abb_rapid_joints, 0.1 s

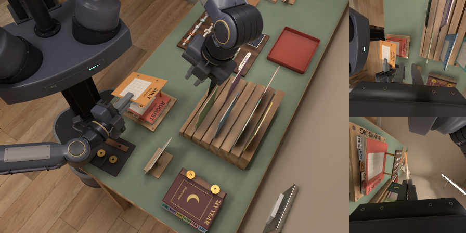R joints 39 97 58 97 -15 47 -33, 357 99 936, -39 92 -8, -33 -6 94, 2. L joints 1 37 1 71 -11 91 -62, 490 236 1078, -33 -15 -93, 85 38 -36, 18. Torso joints 582. Base. Camera 827 -42 1654, -41 26 -87, 56 83 -1
T_ROB_R: MoveAbsJ [38.8,96.8,57.6,96.7,-15.1,46.6,-32.5], vmax, fine, tool0;
T_ROB_R: g_MoveTo 1.9;
T_ROB_L: MoveAbsJ [1.5,37.3,0.6,71.4,-11.3,90.5,-62.0], vmax, fine, tool0;
T_ROB_L: g_MoveTo 18.0;
Set_torso [582.1];
Set_base [0.0,0.0,0.0];

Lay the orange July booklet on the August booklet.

T_ROB_R: MoveAbsJ [37.1,94.5,54.4,96.8,-12.4,45.4,-25.4], vmax, fine, tool0;
T_ROB_R: g_MoveTo 0.0;
T_ROB_L: MoveAbsJ [0.9,33.9,-0.4,73.9,-15.5,82.5,-62.3], vmax, fine, tool0;
